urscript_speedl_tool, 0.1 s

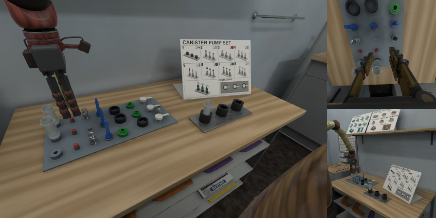R -266 263 367, 1 100 1, 49 0 -87, 44. Base. Camera 397, 3 57 82, 100 -6 0

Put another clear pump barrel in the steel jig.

speedl(in_tool([-0.188, -0.051, 0.001, 0.00, 0.00, 0.00]), a=5)
rq_move(169)
set_base([0.000, 0.000, 0.00])
